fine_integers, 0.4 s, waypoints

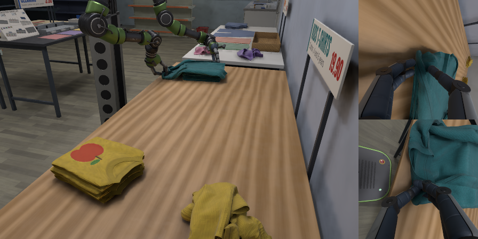R 221 -43 30, 46 39 -80, 83 14 55, 0, tips 0 -2 143, 12 -2 144, -12 8 147. L 556 138 55, 26 -66 -70, -2 -73 68, 26, tips 0 29 146, 12 -14 147, -12 -15 147. Base. Camera 412 -1583 504, -5 89 -45, 100 6 0
22063,-4277,3014,17393,22693,9420,0,0,-198,14348,1151,-172,14422,-1152,845,14675,55612,13836,5503,23714,1035,3240,2625,0,2881,14550,1151,-1434,14695,-1151,-1474,14692,0,0,0

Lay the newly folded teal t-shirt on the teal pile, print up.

21991,-4235,3051,17378,22614,9479,0,0,2683,12267,1151,-2089,13225,-1151,-2005,13122,55490,13323,5810,23775,1013,3224,1733,0,2858,14574,1151,-486,14704,-1152,-526,14700,-2,23,2
